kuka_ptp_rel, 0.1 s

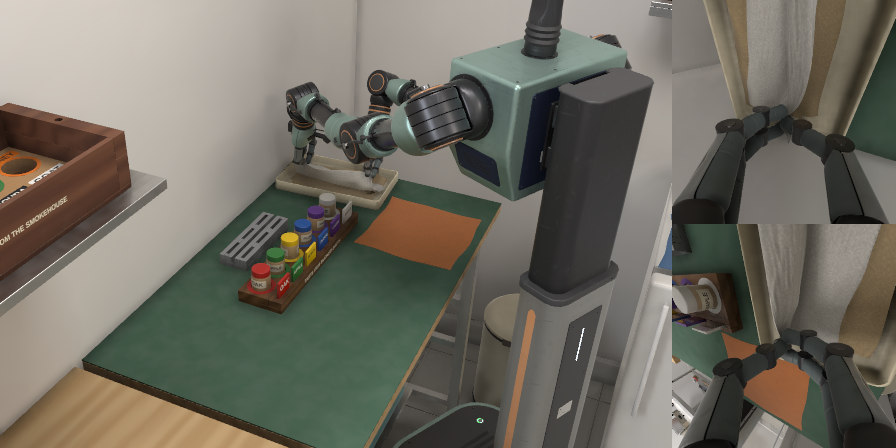R joints 45 -13 48 18 -105 72, 566 -22 70, -27 40 -88, 44 -76 -48, 0, tips 0 -4 142, 12 6 145, -12 4 144. L joints 53 -11 37 3 -70 -52, 725 79 69, 30 -21 -93, -46 82 -33, 0, tips 0 4 142, 12 -4 145, -12 -6 145. Torso joints 757. Base. Camera -873 1196 1106, 67 -52 -54, -60 -80 2

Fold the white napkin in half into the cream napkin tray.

R: PTP_REL {A1 0.17, A2 0.01, A3 -1.10, A4 0.59, A5 0.57, A6 0.02}
L: PTP_REL {A1 0.24, A2 -0.02, A3 -0.79, A4 -0.63, A5 0.03, A6 0.12}
